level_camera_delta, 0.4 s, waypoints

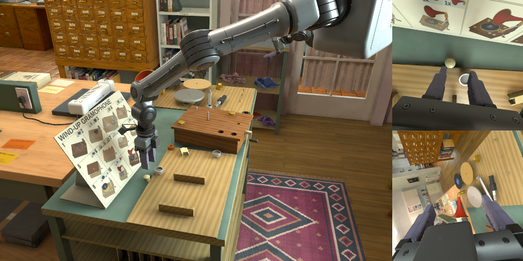R 330 453 1674, -63 47 61, 39 88 -27, 94. L -183 727 1062, 0 100 0, 34 0 94, 42. Base. Camera 798, 0 49 87, 100 1 0

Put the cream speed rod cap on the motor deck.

R500500500 L492504482500487501500 B500500500
